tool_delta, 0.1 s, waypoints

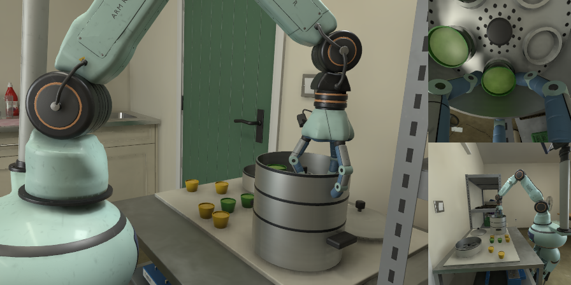R 221 201 627, 0 100 0, 98 0 -21, 54, tips 0 -34 147, 26 16 148, -36 20 147. Base. Camera 394, 1 19 98, 100 -3 0

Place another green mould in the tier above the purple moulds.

R500500500500500500499t500499500i499500500m500500500 B500500500
